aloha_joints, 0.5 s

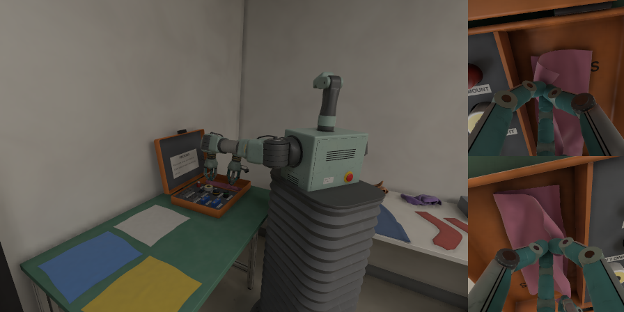R joints 76 -15 -85 44 -132 93 121, 562 163 68, 5 14 -99, -1 99 14, 0, tips 0 -5 148, 9 6 147, -6 4 148. L joints 86 27 -105 53 -108 80 -24, 668 270 71, 12 -1 -99, 89 -45 11, 0, tips 0 3 147, 8 -3 148, -7 -4 149. Torso joints 435. Base. Camera -601 677 622, 87 -39 -28, -40 -92 4
[1.504, 0.475, -1.835, 0.919, -1.879, 1.398, -0.418, 0.00, 0.000, 0.003, 0.147, 0.008, -0.003, 0.148, -0.007, -0.004, 0.149, 1.331, -0.260, -1.484, 0.771, -2.302, 1.622, 2.107, 0.00, 0.000, -0.005, 0.148, 0.009, 0.006, 0.147, -0.006, 0.004, 0.148, 0.435, 0.000, 0.000, 0.000]

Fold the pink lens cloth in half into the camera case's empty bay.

[1.482, 0.577, -1.744, 1.109, -1.911, 1.219, -0.232, 0.05, 0.000, -0.009, 0.140, -0.010, 0.005, 0.137, 0.012, 0.007, 0.137, 1.381, -0.213, -1.555, 0.862, -2.352, 1.641, 2.078, 0.02, 0.000, 0.009, 0.140, -0.007, -0.004, 0.137, 0.010, -0.006, 0.137, 0.435, 0.000, 0.000, 0.000]
